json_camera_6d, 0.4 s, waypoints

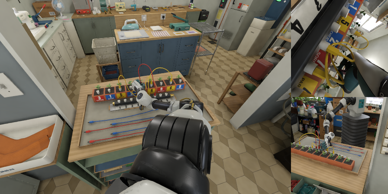R -32 -103 930, 39 -49 78, -92 -30 27, 0, tips 12 36 105, 18 58 111, 7 45 63, -10 44 56, -22 42 50. Base. Head -66 45. Camera 704, 0 -71 -71
{"arm": {"position": [-0.032, -0.103, 0.930], "rotation": [-0.098, 0.818, 0.567, -0.916, -0.297, 0.271], "gripper": 0.000, "thumb": [0.012, 0.036, 0.105], "index": [0.018, 0.058, 0.111], "middle": [0.007, 0.045, 0.063], "ring": [-0.010, 0.044, 0.056], "little": [-0.022, 0.042, 0.050]}, "base": [0.000, 0.000, 0.000], "head": [-1.157, 0.785]}

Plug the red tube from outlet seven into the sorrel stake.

{"arm": {"position": [-0.028, -0.092, 0.937], "rotation": [-0.092, 0.824, 0.560, -0.916, -0.290, 0.276], "gripper": 0.000, "thumb": [0.020, 0.057, 0.091], "index": [0.023, 0.033, 0.091], "middle": [0.007, 0.045, 0.063], "ring": [-0.011, 0.044, 0.055], "little": [-0.022, 0.043, 0.050]}, "base": [0.000, 0.000, 0.000], "head": [-1.156, 0.785]}
